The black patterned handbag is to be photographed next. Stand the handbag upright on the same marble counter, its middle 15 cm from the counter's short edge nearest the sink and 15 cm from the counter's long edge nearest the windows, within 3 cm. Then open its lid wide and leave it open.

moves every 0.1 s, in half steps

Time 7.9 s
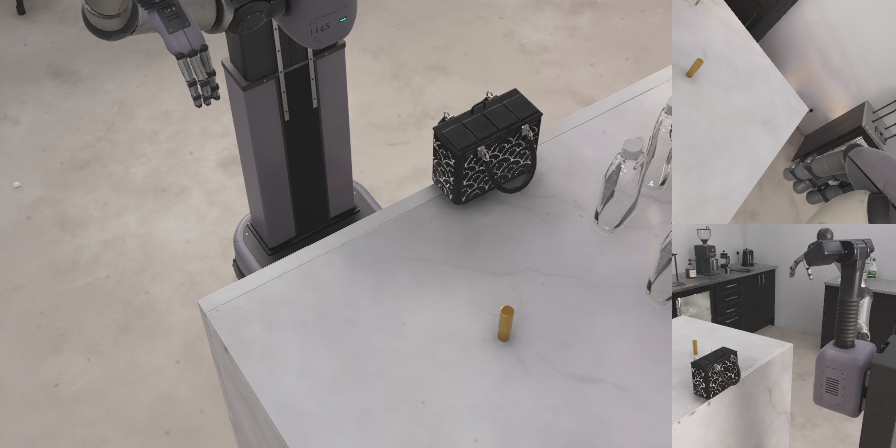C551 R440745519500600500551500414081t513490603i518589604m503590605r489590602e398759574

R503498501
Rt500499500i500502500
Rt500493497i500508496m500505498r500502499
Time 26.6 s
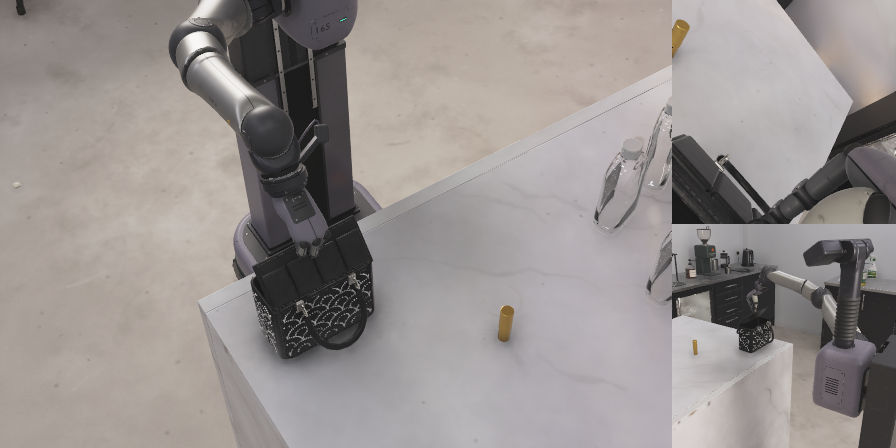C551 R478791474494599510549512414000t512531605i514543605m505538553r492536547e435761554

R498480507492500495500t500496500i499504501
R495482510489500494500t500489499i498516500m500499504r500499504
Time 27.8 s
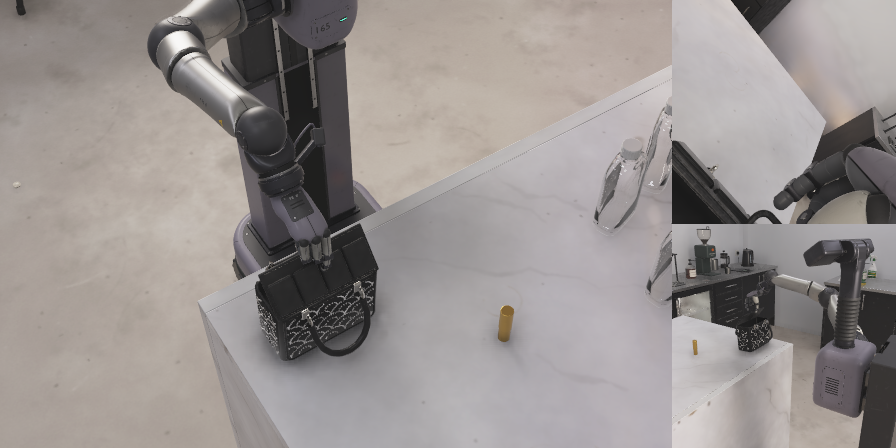C551 R481791471504600495550494414023t512515605i512563605m505537562r492534555e427762555

R524478463492500497500
R523482465492500497500
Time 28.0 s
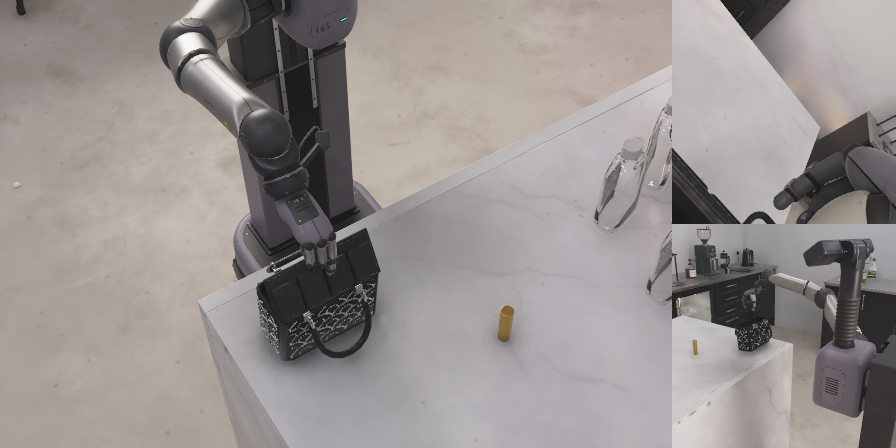C551 R483789467505600493550491414023t512515605i512563605m505537562r492534555e432762554

R523486465492500497500
R522492468492500497500t500501499
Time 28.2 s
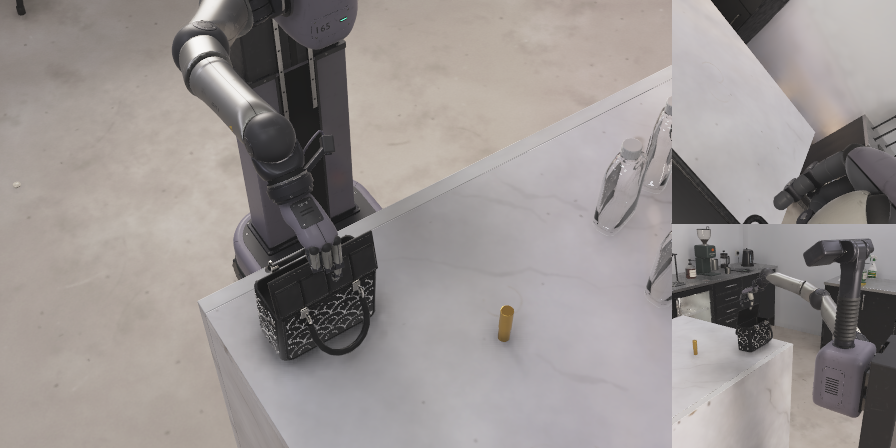C551 R485788464506599490550489414023t512515605i512563605m505537562r492534555e437763553

R518498474
R509498486t500501500
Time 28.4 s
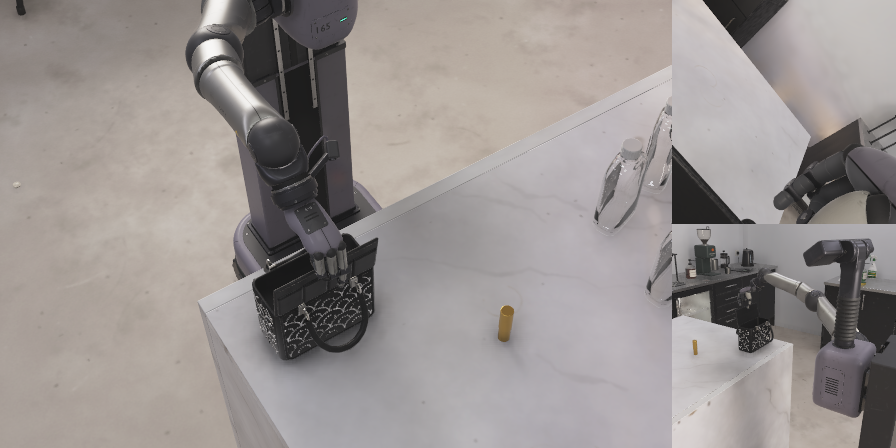C551 R486788461507599489550487414022t512515604i512563605m505537562r492534555e442764552

R503496497497500499500
R500494504
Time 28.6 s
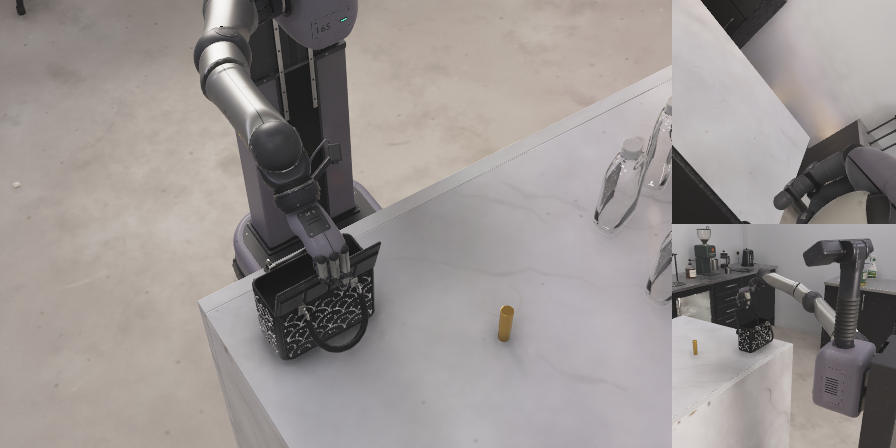C551 R487788460507599488550487414022t512515604i512563605m505537562r492534555e444765552

hold
hold
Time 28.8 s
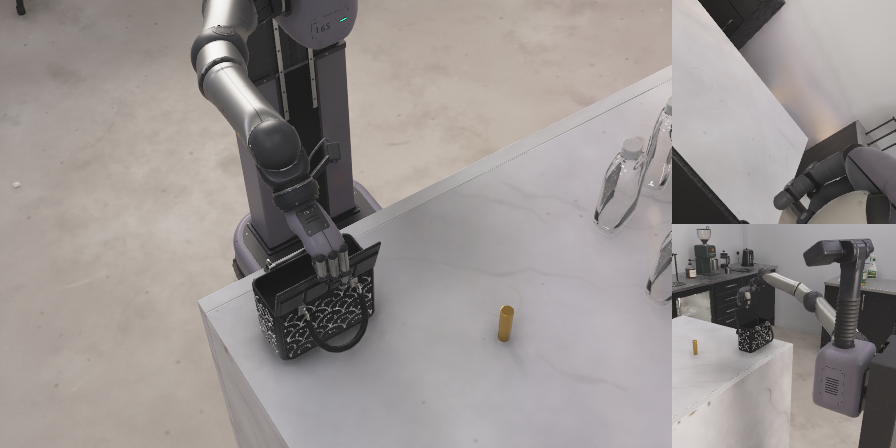C551 R486787460507599488550486414022t512516605i512563605m505537562r492534555e443765552

hold
R501478504t500496500i500504500
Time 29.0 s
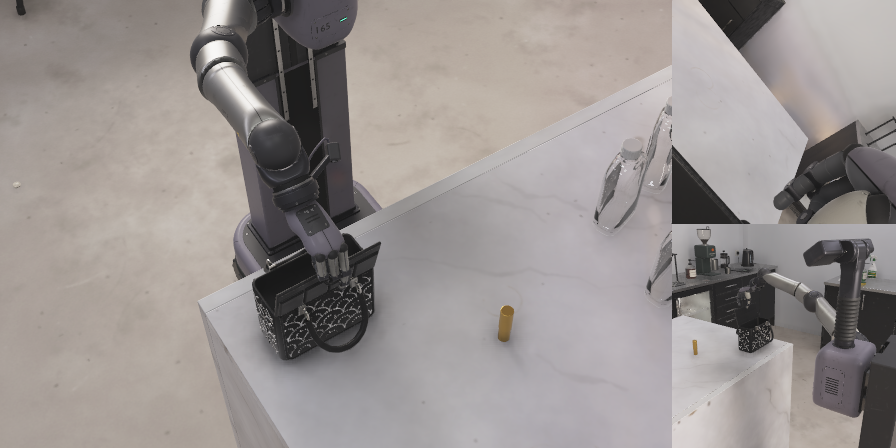C551 R487787460507599488550486414022t512516605i512563605m505537562r492534555e443765552

R500456506t500487500i500512500
R497422520t500479500i500520500
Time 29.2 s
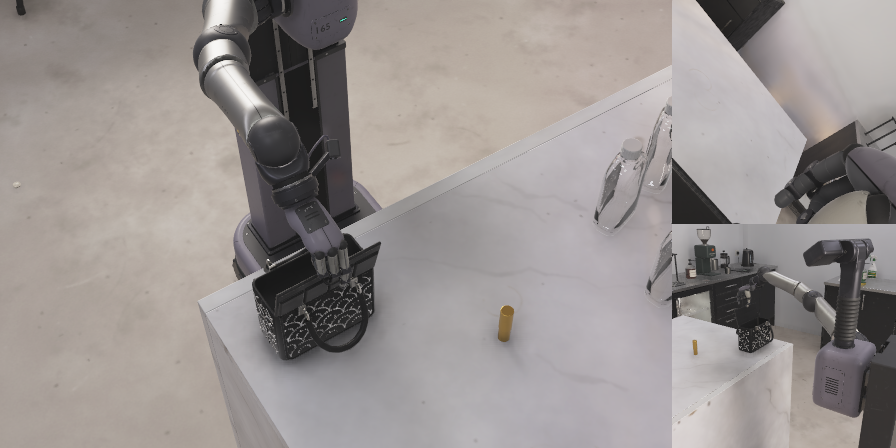C551 R486784460507599488550486414028t512512605i512568606m505537562r492534555e445764552

R492402535t500478498i500521498
R487394554t500485498
